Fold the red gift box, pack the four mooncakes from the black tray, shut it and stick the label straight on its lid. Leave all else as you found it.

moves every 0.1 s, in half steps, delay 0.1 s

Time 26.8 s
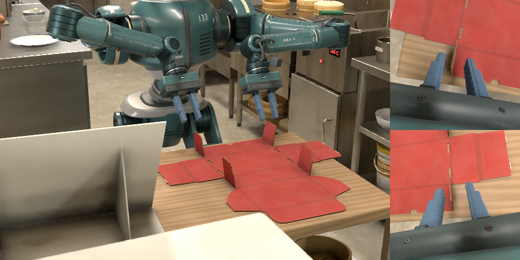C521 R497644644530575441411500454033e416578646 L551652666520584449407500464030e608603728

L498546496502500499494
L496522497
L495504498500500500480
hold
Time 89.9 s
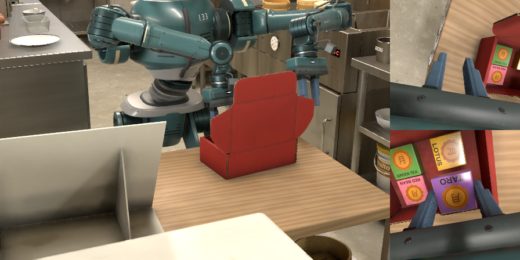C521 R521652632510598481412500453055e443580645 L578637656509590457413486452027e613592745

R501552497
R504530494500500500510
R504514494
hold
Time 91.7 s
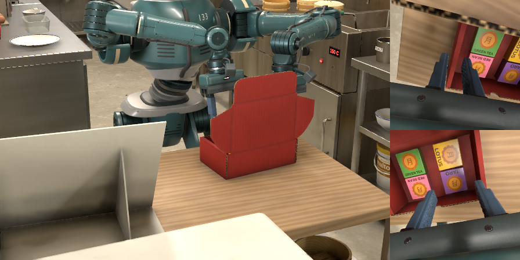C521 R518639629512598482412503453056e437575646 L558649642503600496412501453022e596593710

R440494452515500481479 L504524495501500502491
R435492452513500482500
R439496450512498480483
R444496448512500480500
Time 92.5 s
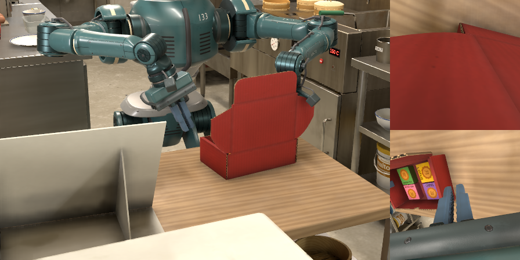C521 R495636606542591502419538456006e409589645 L558658640500600501412500453009e594598707

R551496411504504482500 Le501494502
R574500460504500489500
R582500512504498498500
R556498521
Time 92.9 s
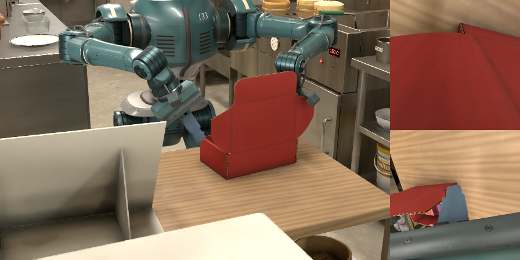C521 R505635590553585505424550459000e425592642 L558658640500600501412500453009e594597707

R518500509
R501500502500500500500
hold
hold
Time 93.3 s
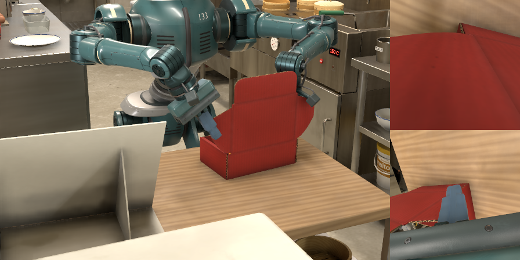C521 R512635592552585506424550459000e430592641 L558658640500600501412500453009e594597707

R493500526
R485500550498500501500
R481496555497500504500
R486496556496500506500
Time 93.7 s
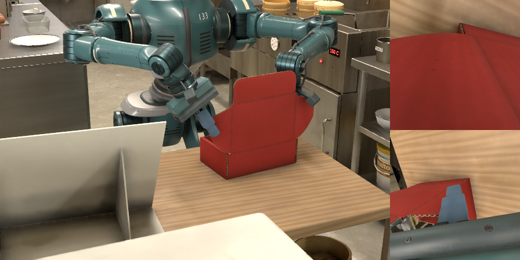C521 R511635597552585505423549459000e424591642 L558658640500600501412500453009e594597707

R497494555496500509500
R508494556495500512500
R522496552491500513500 L500498500500498500507
R533498544485502514500
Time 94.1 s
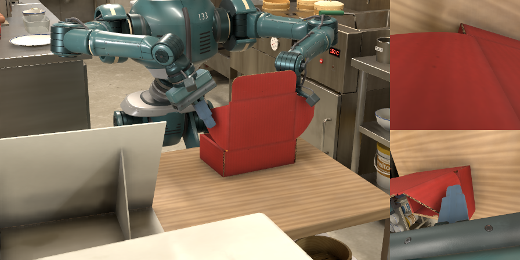C521 R510634609546589501420542457000e418587643 L558658640500600500411500454010e594597708

R540498531480504514500
R545498522475504513500e551460508
R549500513472504512500
R550500501471502513500
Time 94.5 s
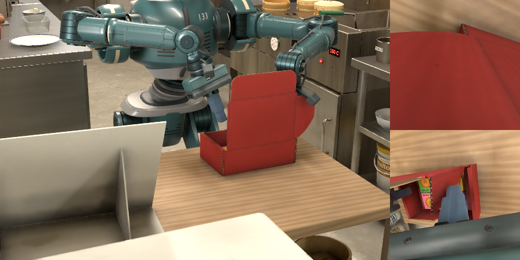C521 R518634616536592486415526455000e426579644 L559658640500600500412500453010e594597708

R552500487474502511500
R547500478479502508500
R529500483
R510500493496500500500
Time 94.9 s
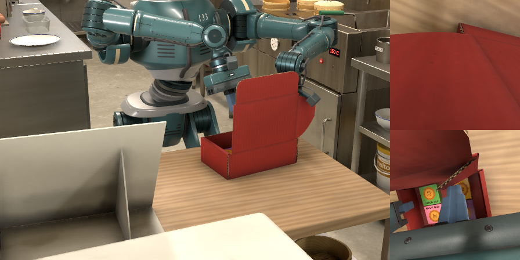C521 R528634615527591468412510453000e440575646 L559658640500600500412501452009e594597708

hold
hold
R476468514512506494500
R455438530525514487510
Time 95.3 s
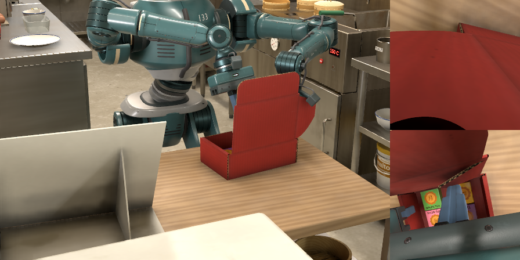C521 R530634614527590466412508453000e442575647 L559658640500600500412500452009e594597708

R461434524530528480500
R480446514535544476516 L500500500
R490454507537550476500e473488505
R494454505536550477508e476488506
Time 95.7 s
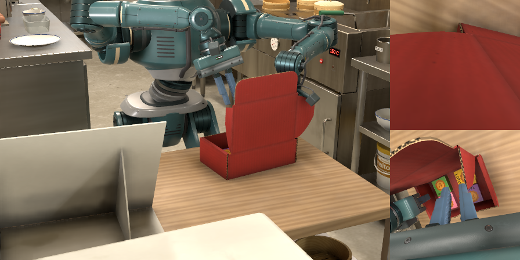C521 R522621619535591479407530476016e430572647 L558658640500600500412500453009e594597707

R496452505537552479500
R502450504539550480507
R511450504540548482500
R514448502542550485508
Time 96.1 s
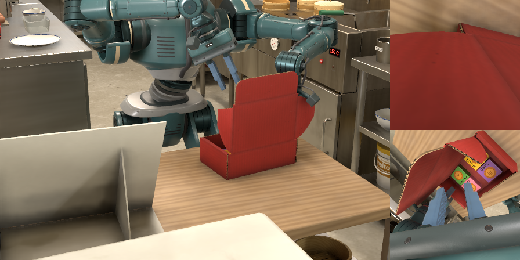C521 R522610620544589490414545523031e426570648 L558658640500600500412500453009e594597707

R520450499543550487500
R527456495542548485505
R552468478544544480500
R570480462541540479500
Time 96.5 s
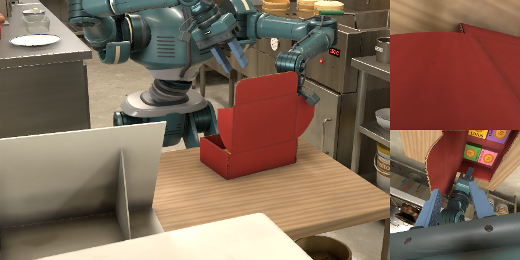C521 R526599620553585500437539567044e430569648 L558658640500600500412500453009e594597707

R551494472525524487500
R518498491
hold
R500500500499500498500
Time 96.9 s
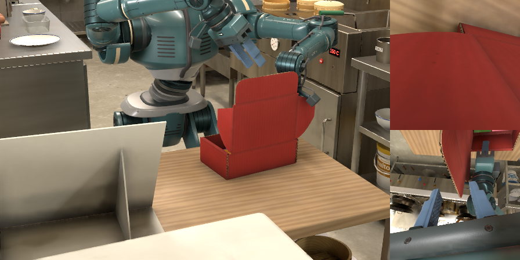C521 R536597614562579506455529584044e439572647 L559658640500600500412500453009e594597707

R500502500
hold
R502504499500500500492
R517520498501500502500
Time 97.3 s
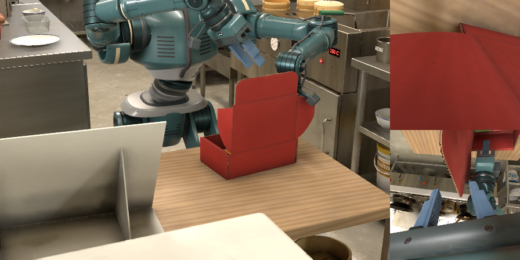C521 R536597614562578506455530584044e439572647 L559658640500600500412500453009e594597707

R532540502504500503491
R535548507506500504500
R527542513509500504490e528512502
R509524518514500506500
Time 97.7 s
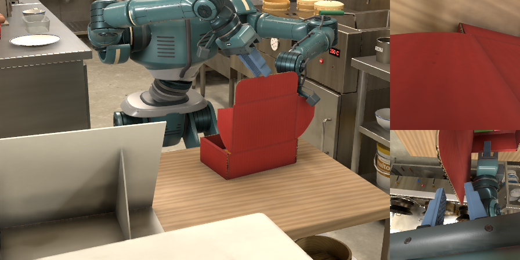C521 R542604615561579508454526585030e444575647 L559658640500600500412500453009e594597707

R496506518519500511500
R495500512513500507500
hold
R498500501
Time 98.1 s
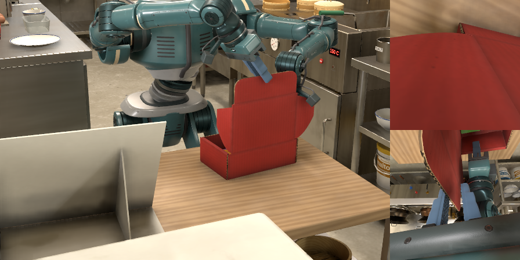C521 R543607618556581517453515587020e449576647 L559658640500600500412500453009e594597707

R498500501500500500480
hold
hold
R500500500
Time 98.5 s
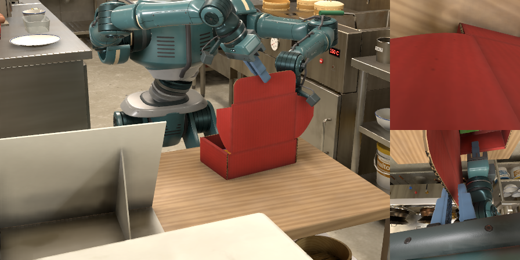C521 R542607618556581517453515587007e448576647 L558658640500600500412500453009e594597708

hold
hold
L498500501500500500514
hold
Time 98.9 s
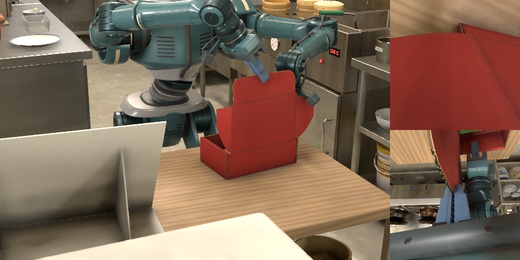C521 R542607618556581517453514587002e448576647 L559658640500600500412500453009e594597708

hold
hold
L497474508493500499500
L489428522479498497500e529458539
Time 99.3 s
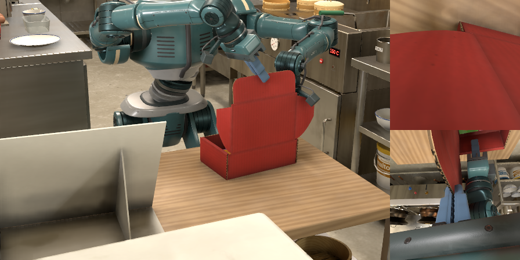C521 R542607618556581517453514587002e449576647 L558658640500600500412500453023e594597708

L499408534470498502497
L524422539471498513500
L556446539476498523492
L581464535479500533500
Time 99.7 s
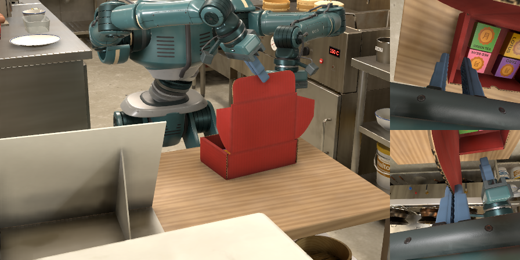C521 R542607618556581517453514587002e448576647 L560642647497598481413488453020e604591721

L588478514480500535495
L585486477481498528500
L573490440483498520495e501510502
L566494413485496514500
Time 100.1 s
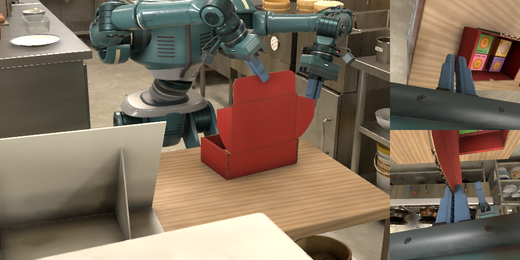C521 R542607618556581517453514587002e448576647 L578636648475591466419461456005e612597740

L526496410489498510500
L465500423497502508500
L433500460502502504500
L438500511
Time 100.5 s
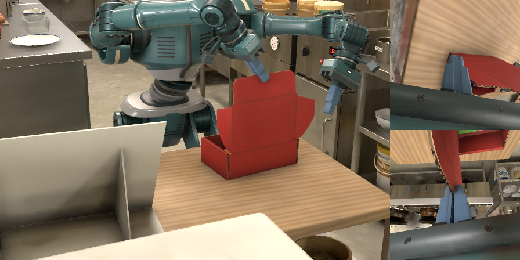C521 R542607618556581517453514587002e448576647 L582635631466585460424450459000e608598728

L452496542503500496500
L454496550505500493500e509484522
L447496538506500490500e503478510
L441494525507500487500
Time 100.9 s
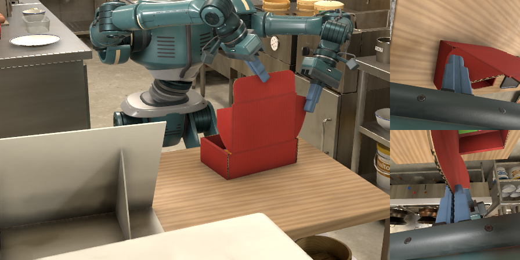C521 R542607619556581518452514587002e449576647 L571635637469587462422453458000e609596731

L437494509507500483500
L442498491503498476500
L446500474499496467500
L455500460496494462500
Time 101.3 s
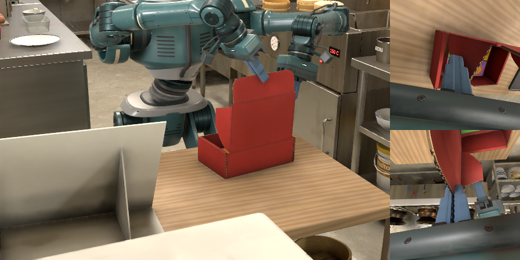C521 R542607619555581518452513587002e449576647 L558634639482592464417466455000e606591725

L467500447494496462500
L482500438494498467500e441472436
L492500448495498478500
L496498475
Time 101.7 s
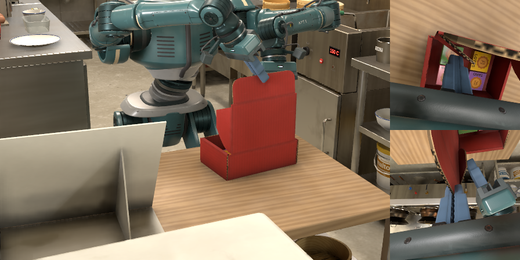C521 R542607618556581517453514587002e448576647 L551634629509591460413488453000e594584710

L506500517500502509500
L518500562503504528500
L529506579507506544500
L537512564506508555500
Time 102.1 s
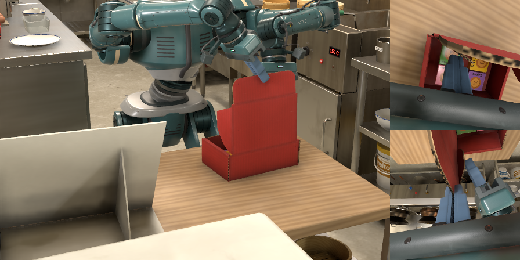C521 R542607618556581517453515587002e448576647 L552634632504592461413484454000e597586714

L541522544503512559510
L533530530500514558508
L519546515497514560514
L499566498490512559500e510574533
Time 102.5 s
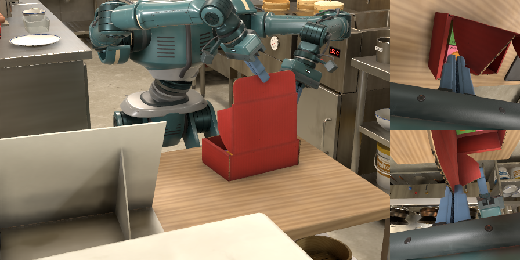C521 R542607618556581517453514587002e448576647 L560638643462586465424450460006e610599732

L491560491489508544500e501560515
L495530494e498526501
hold
L500498500500500500500
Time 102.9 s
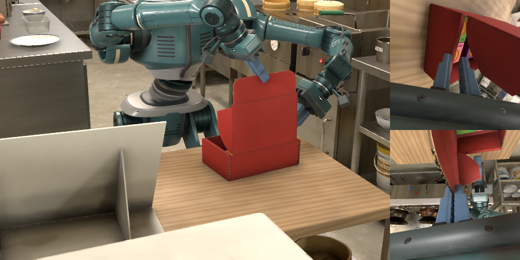C521 R542607618556581517453514587002e448576647 L559649642435567465441426468014e611610736

L501502502
hold
hold
hold
L504510491
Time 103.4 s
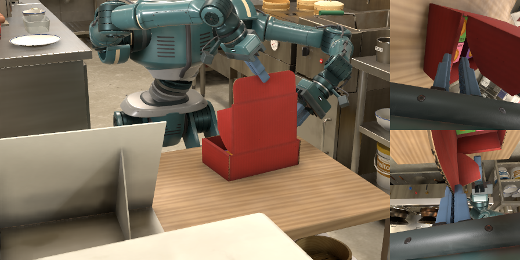C521 R542607618556581517453514587002e448576647 L559649642435567465441426468014e611610736

L507522483
L505534488
R501500497496500497500 L503536496
R507504487473500487500 L503528501
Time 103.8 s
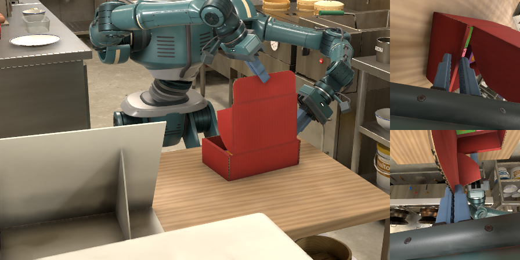C521 R542607618556581517453514587002e448576647 L560653639434567465442425468015e610612734

R514510475451500474500
R512520471442502469500
R515528472439502468500
R517540467442500469500
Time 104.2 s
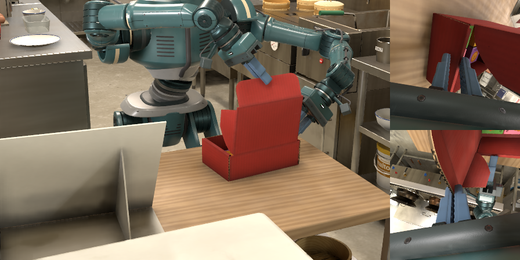C521 R544609615569572493459547578002e437575646 L560653639433565464443424469017e610613734

R521548458448502473500
R519548461461502480500
R514546475473498487500e506518495
R512544480479498490500e494564480
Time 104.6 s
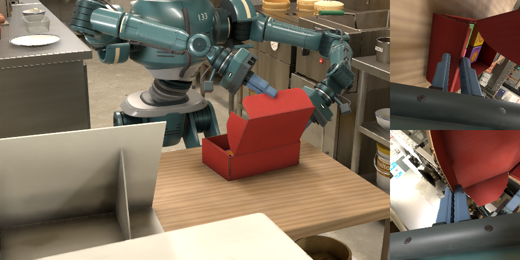C521 R548616608582547468473582551002e433574646 L560653639433565464443424469017e610613734

R512544480479500490500e494598474
R515550477481500489500e496616479
R517556471481500489500e501618488
R513548478484500490500
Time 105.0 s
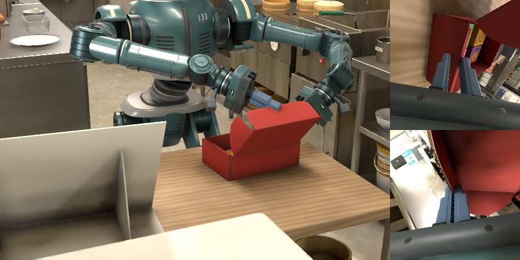C521 R550623603586533461481592535002e431594641 L560653639433565464443424469016e610614734

R506530490490500494500
R489492519496500497500e477530503
R473454552497500499500e456504502
R458448577496500497500e444498504
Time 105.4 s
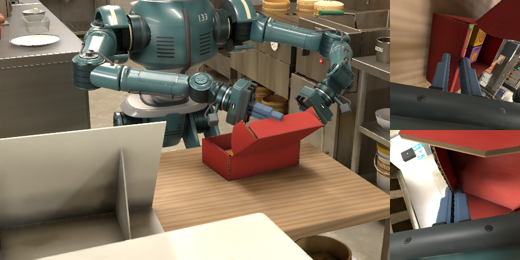C521 R551626603587524458486596526002e429609641 L560653639433565464443424469017e610614735

R451460590494498496500
R454480586494498496500
R458498577495498496500
R466506569495498496516e471564517
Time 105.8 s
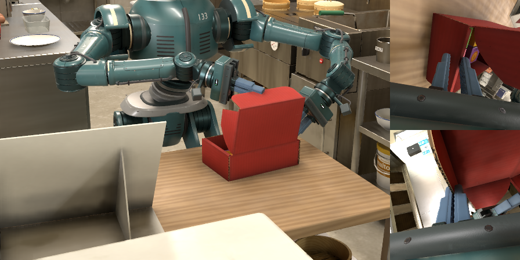C521 R540617622588519456489597521002e418611643 L560653639433565464443424470017e610613734

R479506542e484566517
R492506511500498500500e494532510
R499504498
R501502497501500502509
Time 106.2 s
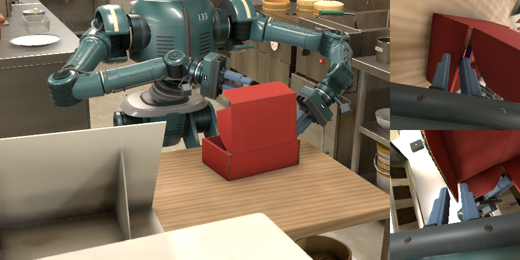C521 R535617632588516456491598518018e414622646 L560653639433565464443424469016e610613734

R491488500510500506500
R479468504522502513507
R490456494536504522500
R511458481549504529507
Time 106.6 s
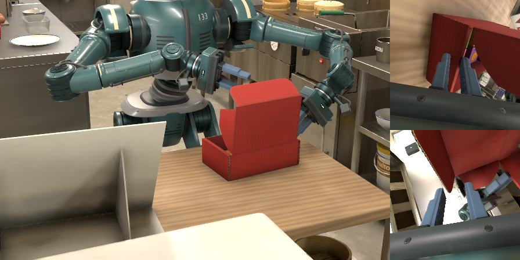C521 R532613632587524457486596526034e412615645 L560653639433565464443424469016e610613734

R521460476555504533500
R522460477555504533507
R527474469552502532500
R535496453550502533506
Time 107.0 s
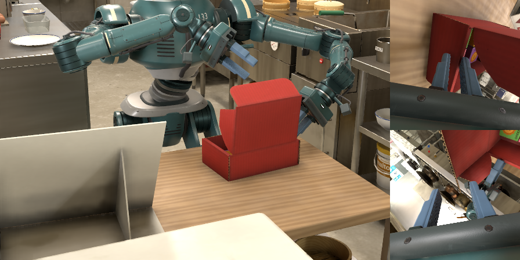C521 R535603628576558470468573560048e422596642 L560653639433565464443424469016e610613734

R535510451545502527500
R531512455535502520500
R527516455530502519500
R525514460527504518500
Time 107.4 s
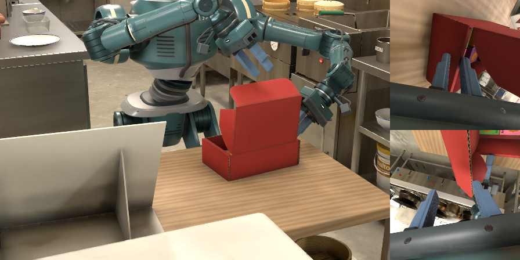C521 R542603619562578493456541580054e442589643 L560653639433565464443424469016e610613734

R516510474517502512500
hold
R501502493500502500500
hold
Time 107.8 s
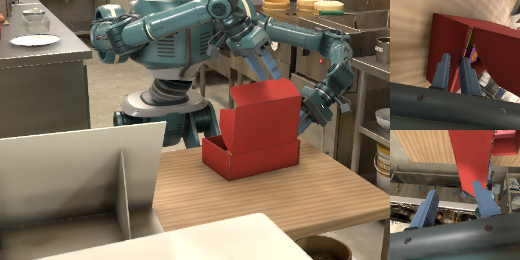C521 R545605614555584504454526585054e455587646 L560653639433565464443424469016e610613734

R503504496
R503522496
R500540500
R491540518
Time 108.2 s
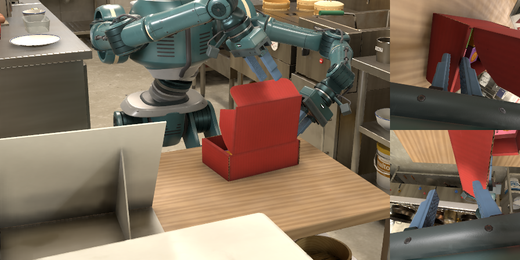C521 R545607614555584503455526585054e454588646 L560653639433565464443424469016e610613734

R479532538
R474530547
R474530547
R473536545
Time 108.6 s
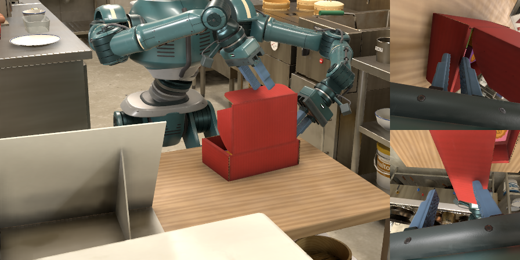C521 R542614621555583503455527585054e445593643 L560653639433565464443424469016e610613734

R476540541501500502497
R481544534
R487546527501498502493
R489554522
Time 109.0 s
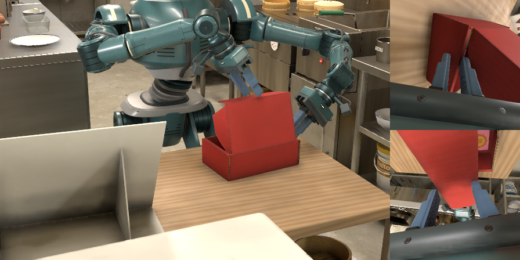C521 R536621631555583502455527585051e435598641 L560653639433565464443424469016e610613734

R491568518
R492588515
R492606515
R490622516
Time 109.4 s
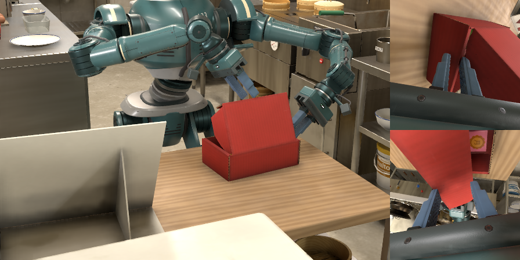C521 R535624634561580498457535583048e430601641 L560653639433565464443424469016e610613734

R505506493503500501500 L504506494501500502500
hold
R506508495511500508505
hold
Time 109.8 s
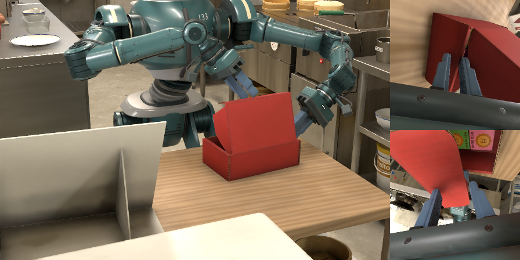C521 R535624633565576494459541582044e428602641 L561653639432564464444423469015e610614734

hold
hold
L503488519503500496493
L502466535504502494485
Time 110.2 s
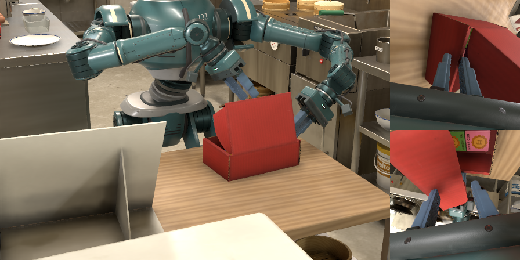C521 R535624633563578496458538583049e429602641 L561653639433564464444423469015e610614734

L497454524502502495500
L490458503502502495500
L484472486
R502508499502500504489 L478488480
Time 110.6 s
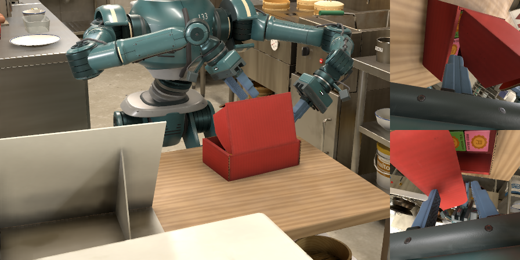C521 R535624633563578497458537583049e429601641 L560645643435568465440426469000e611609737

R499510503506500512500 L485500488
R496512506511500517480 L493508499
R496516509503500510500 L497514504
R496516511491500500487 L498516505
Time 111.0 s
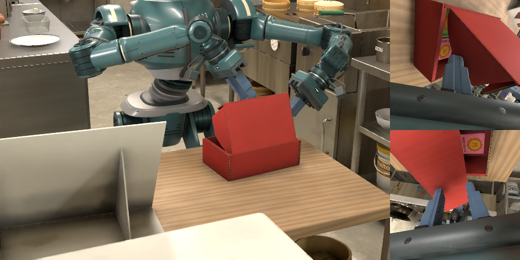C521 R535624634558582499456532584029e431600641 L557643641435568466440427469000e610609734

R495514512487500496500 L496516506e502496504
R495512512487500493500 L498514505e501498502
R497508508491500496500 L499508503
hold
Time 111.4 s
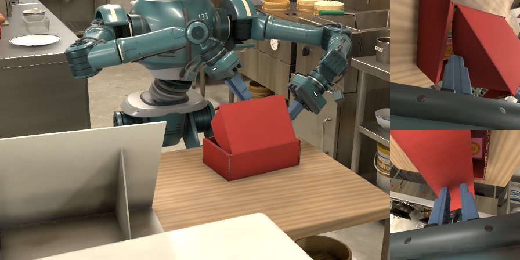C521 R533627637560580492458540581017e427601641 L556646642435568466440427469000e611609735

L500502500
hold
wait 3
L501502497
hold
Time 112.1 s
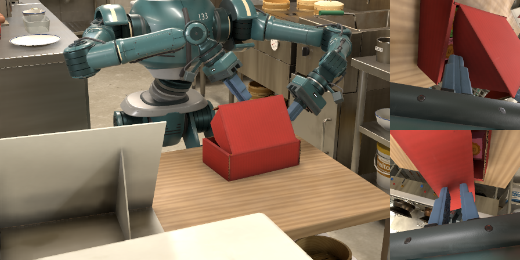C521 R533627638560579491458542581017e427601641 L556647643435568466440427469000e611609735

hold
L500502500
hold
R502502499494498496500
R500500500482498491500
R500496500481500489507
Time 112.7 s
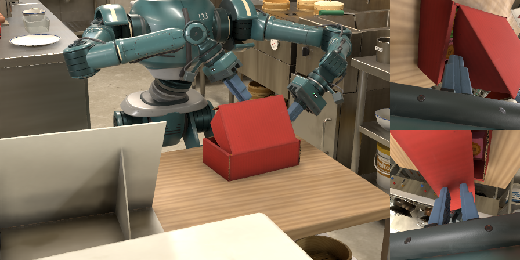C521 R533627638561578489458544580017e426601641 L556647642435568466440427469000e611610735

R504492494
R508494489500500500518
R509494487504500503500
R507496487510500506521 L509492504500500500514
